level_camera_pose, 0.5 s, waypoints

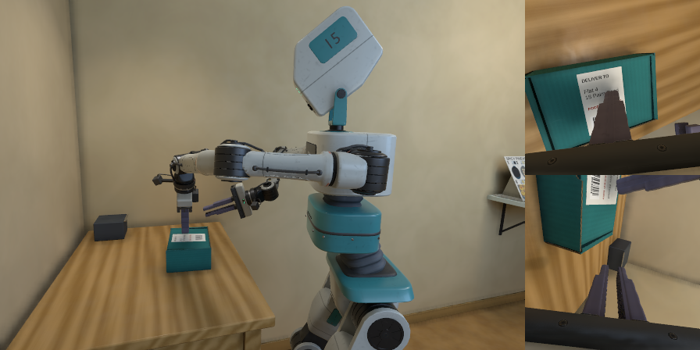R -209 336 1181, -94 33 -1, -33 -94 -7, 14. L -263 364 1043, -8 94 34, -21 -35 91, 0. Base. Camera 468, 0 16 99, 100 -2 0
R448584545406533499467406493014 L434591511492594534479465591000 B500500500

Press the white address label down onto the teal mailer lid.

R447583548406533499467406493014 L437596511492594534478465591000
